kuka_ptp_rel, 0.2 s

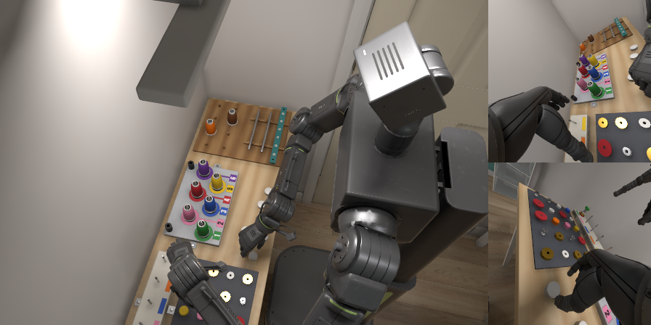R joints 26 21 -85 109 1 -63 48, 304 69 49, 0 -1 -100, 72 69 0, 25, tips 13 13 104, 13 65 105, 6 37 62, -8 34 55, -18 33 50. L joints 18 47 -26 115 63 -69 -19, 451 189 196, 0 0 -100, -57 82 0, 81, tips 13 10 103, 18 -89 104, 3 -89 105, -11 -90 102, -24 -88 86. Torso joints 819. Base. Camera 236 504 1201, 12 -54 -83, -98 -21 0

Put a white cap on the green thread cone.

R: PTP_REL {A1 -0.18, A2 0.03, A3 -0.04, A4 0.00, A5 -0.22, A6 0.05, A7 0.06}
R: GRIP(24.8)
